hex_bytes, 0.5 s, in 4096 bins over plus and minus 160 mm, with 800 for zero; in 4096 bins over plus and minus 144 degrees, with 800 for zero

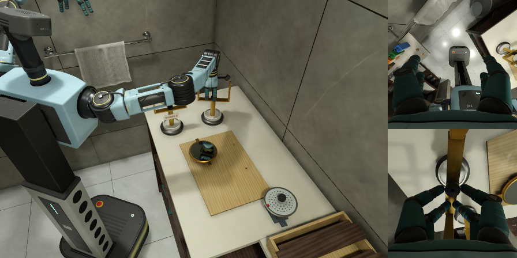R 73 839 1085, 0 100 0, 3 0 -100, 27, tips 18 -21 130, 19 22 130, -19 8 131, -19 -10 131. L -542 472 1264, 0 100 0, 94 0 -33, 112, tips 19 66 131, 19 -66 131, -19 -66 131, -19 66 131. Base. Camera 986, -1 70 71, 100 1 0

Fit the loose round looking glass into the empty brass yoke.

7A5953684800801840B308068068078007ED8088008618018007A88017FC7FB7FE800800800000800800800800800800800800800800800800800800800
